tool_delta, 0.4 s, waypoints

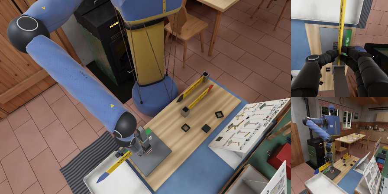R -140 911 272, 1 99 16, -68 -11 73, 0, tips 0 -11 176, 15 9 178, -15 9 177. Base. Camera 1922, -8 85 52, 100 10 0

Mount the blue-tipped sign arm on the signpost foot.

R507493555501501500501t500519490i500482491m500486494 B500500500
